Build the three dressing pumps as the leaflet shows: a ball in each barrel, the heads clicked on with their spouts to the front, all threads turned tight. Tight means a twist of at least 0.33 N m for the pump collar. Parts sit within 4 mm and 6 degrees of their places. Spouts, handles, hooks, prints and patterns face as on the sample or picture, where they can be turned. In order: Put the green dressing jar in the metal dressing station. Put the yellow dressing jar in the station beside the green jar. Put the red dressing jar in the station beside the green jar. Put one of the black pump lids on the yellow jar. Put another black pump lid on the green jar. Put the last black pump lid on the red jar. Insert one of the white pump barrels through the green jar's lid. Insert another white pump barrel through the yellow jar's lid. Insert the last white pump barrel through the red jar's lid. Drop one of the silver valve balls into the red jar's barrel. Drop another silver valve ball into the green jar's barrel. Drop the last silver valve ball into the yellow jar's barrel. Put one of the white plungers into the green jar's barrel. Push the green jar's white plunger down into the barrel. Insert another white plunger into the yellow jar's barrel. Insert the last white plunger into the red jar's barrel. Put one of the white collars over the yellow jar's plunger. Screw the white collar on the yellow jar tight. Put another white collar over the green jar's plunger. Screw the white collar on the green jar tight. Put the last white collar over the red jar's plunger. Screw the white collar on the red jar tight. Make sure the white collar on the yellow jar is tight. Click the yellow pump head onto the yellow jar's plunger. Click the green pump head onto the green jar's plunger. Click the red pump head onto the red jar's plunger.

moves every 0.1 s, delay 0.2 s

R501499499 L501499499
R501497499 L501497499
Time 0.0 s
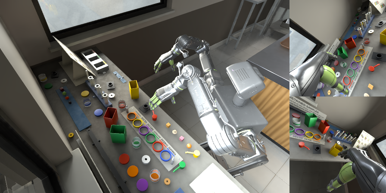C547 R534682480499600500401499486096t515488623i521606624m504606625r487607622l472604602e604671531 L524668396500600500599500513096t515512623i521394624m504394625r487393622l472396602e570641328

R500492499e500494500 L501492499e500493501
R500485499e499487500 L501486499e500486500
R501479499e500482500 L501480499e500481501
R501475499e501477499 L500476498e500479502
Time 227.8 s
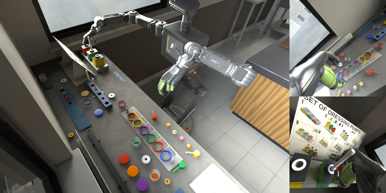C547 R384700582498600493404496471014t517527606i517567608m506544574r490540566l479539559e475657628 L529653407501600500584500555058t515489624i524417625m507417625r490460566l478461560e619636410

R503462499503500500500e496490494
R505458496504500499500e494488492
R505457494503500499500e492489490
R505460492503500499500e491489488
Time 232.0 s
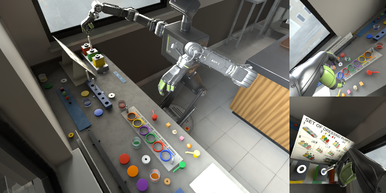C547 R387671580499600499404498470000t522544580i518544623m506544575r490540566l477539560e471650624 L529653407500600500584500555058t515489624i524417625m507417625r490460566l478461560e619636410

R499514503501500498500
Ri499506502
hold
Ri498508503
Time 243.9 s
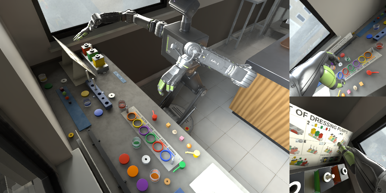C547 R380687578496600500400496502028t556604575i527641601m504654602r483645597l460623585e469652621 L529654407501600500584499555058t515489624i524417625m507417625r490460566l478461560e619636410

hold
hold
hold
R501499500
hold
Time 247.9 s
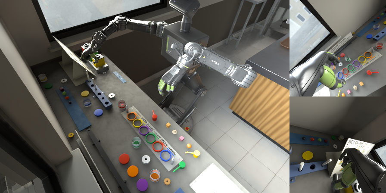C547 R401691508500600500400500504030t516515607i516577608m506544574r490540566l478539560e454649580 L529653407501600500584500555058t515489624i524417625m507417625r490460566l478461560e619636410

R510503470t501505500
R510506471500501500500i501495500
R510509472
R508514477t500501500i500497500
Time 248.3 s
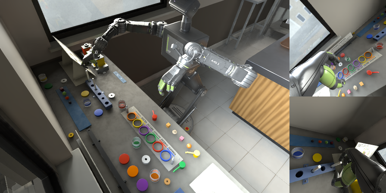C547 R405693494500600500400500504021t516521607i517572607m506544574r490540566l478539560e454648567 L529653407501600500584500555058t515489624i524417625m507417625r490460566l478461560e619636410

R505518487t501503500
R502516496
R501507501t500502499i500496499m500500499r500500499l501500499
Rt500501500i500499500m500499500r499500500l501500500
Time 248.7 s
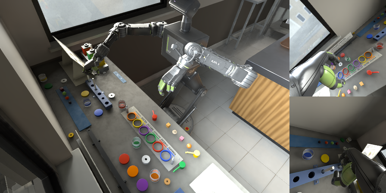C547 R408700484501600500400501505017t517524607i517568607m506544574r490540566l478539560e455652557 L529654406501600500584500555058t515489624i524417625m507417625r490460566l478461560e619636410

Rt500503499i501496499m500500499r500500499l500500499
Rt500501500i500501500m500500501r500500501l500500501
Rr500500501
Ri499502501r500500501
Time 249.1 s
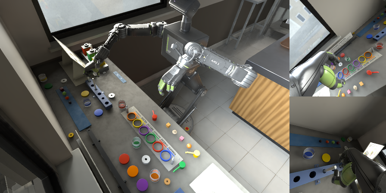C547 R408702484500600500400500505013t517526606i518566607m506543574r490540566l479539559e455653557 L529653407501600500584500555058t515489624i524417625m507417625r490460566l478461560e619636410

R499499502
Rt500499500r500500499
hold
hold
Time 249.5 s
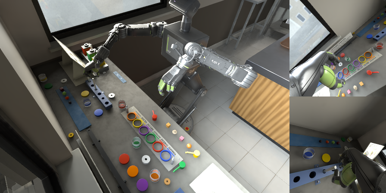C547 R408702484500600500400500505013t517527606i517567608m506543575r490540567l479539560e455653557 L529654407500600500584500555058t515489624i524417625m507417625r490460566l478461560e619636410

R501505502499500500500
R501511502
R500513503499499500500
R500511502t501505500i501495500e500502501
R501508502
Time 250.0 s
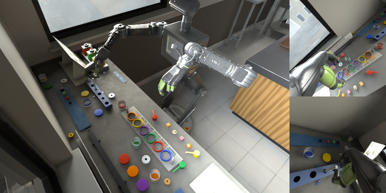C547 R408704484501600499400501505014t517526606i517567608m506543575r490540566l479539560e455654558 L529654407500600500584500555058t515489624i524417625m507417625r490460566l478461560e619636410

R501504501t500504500i500495500
Rt500502500i501495500
Ri501495500
R500500502t500502500i501495500
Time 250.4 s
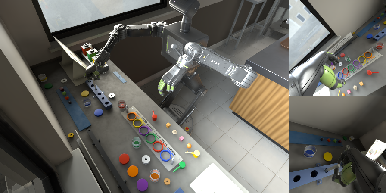C547 R408708484501600499400501504007t518531606i518563608m506543575r490540566l479539560e455655558 L529653407501600500584500555058t515489624i524417625m507417625r490460566l478461560e619636410

Rt500503500i500495500
Rt500504500i500495500
Rt500503499i500496498m500500499l500500499
Rt501511494i502489492m500500497r500500498l500500497
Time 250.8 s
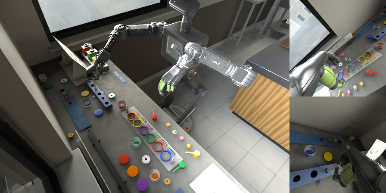C547 R408709484500600499400501504002t518533606i519557608m506543575r490540566l479539560e455655558 L529653407500600500584500555058t515489624i524417625m507417625r490460566l478461560e619636410

Rt502519488i504482486r500500497l501500497
Rt503521486i505480484m500500497r500500497
Rt502519489i504482487m500500497r500500497l501501497
R501497501t501514492i503485491m500500497r500500497
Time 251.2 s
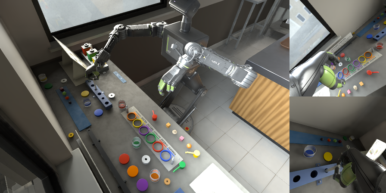C547 R408709484500600499400500504001t518534606i518556608m506543572r490540564l479539558e455655558 L529654407501600500584500555058t515489624i524417625m507417625r490460566l478461560e619636410

R501489501t500510495i502488494m500500497r500500497l500500498
R501478502i502488493m500500497r500500497l500500498
R500464504m500500497l500500498
R500453508t501510494m500500497r500501497l500501498
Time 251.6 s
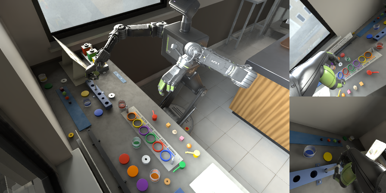C547 R408707484500600499400500504001t518534606i519556609m506544568r490540561l479540555e455655558 L529654407501600500584500555058t515489624i524417625m507417625r490460566l478461560e619636410

R499451517
R498453525t503510494m500501498l500501498e500477517
R497456530500501499500t504511495i498489492m500501498r499501499
R497459534t504511494i498488491l500501499
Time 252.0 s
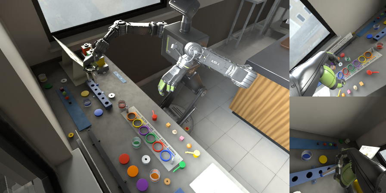C547 R408689488500600499400500504000t516535606i524555609m506544565r490541557l479541552e455647562 L529654407500600500584500555058t515489624i524417625m507417625r490460566l478461560e619636410

R496469541m500501499r500502499
R496479547t502510495i503489493
R495489551
R495497553499500500500t501510495i501489493e505503545
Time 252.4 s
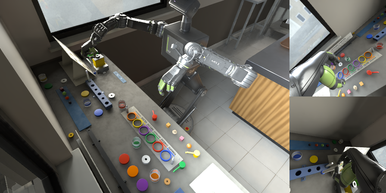C547 R407672502501600498400501505001t519534606i518556609m506545563r490542556l478542551e455640574 L529654407501600500584500555058t515489624i524417625m507417625r490460566l478461560e619636410

R495501553i495490493e508505546
R496502553e510507543
R496501553t503511494i495490492
R495502552
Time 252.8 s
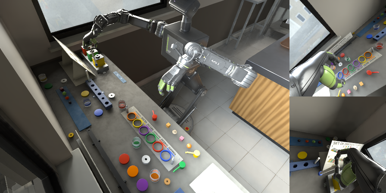C547 R404670525500600498400500505000t518535606i527554608m506545563r490543556l478542551e458641594 L529653407501600500584500555058t515489624i524417625m507417625r490460566l478461560e619636410

R495502551500501500500t504512494i497488491
R496502549i502487492
R497501539t501511495i502489494
R499501526i502489493
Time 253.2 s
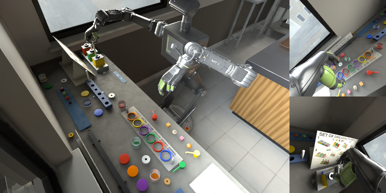C547 R402671548500600497400500505001t520534606i518556609m506545563r490543556l478542551e464646611 L529653407501600500584500555058t515489624i524417625m507417625r490460566l478461560e619636410

R500501513500500500500
hold
hold
hold
